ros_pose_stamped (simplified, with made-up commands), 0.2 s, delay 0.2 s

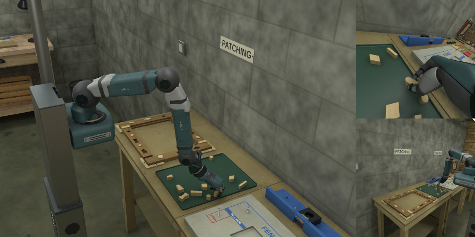R 524 -299 28, 29 17 -94, 51 -86 0, 6, tips 15 32 124, 16 61 126, 6 44 68. Base. Camera -255 -1377 1073, 42 78 -46, 88 -47 0
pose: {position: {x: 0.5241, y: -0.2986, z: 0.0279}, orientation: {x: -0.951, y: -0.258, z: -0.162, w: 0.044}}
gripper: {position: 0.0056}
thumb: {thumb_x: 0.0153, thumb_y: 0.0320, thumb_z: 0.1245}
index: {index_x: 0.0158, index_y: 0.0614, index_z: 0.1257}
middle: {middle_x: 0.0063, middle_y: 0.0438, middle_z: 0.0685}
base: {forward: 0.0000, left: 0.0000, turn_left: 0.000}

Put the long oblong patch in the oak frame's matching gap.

pose: {position: {x: 0.5238, y: -0.2989, z: 0.0475}, orientation: {x: -0.951, y: -0.258, z: -0.162, w: 0.044}}
gripper: {position: 0.0000}
thumb: {thumb_x: 0.0152, thumb_y: 0.0369, thumb_z: 0.1234}
index: {index_x: 0.0157, index_y: 0.0571, index_z: 0.1243}
middle: {middle_x: 0.0062, middle_y: 0.0437, middle_z: 0.0683}
base: {forward: 0.0000, left: 0.0000, turn_left: 0.001}
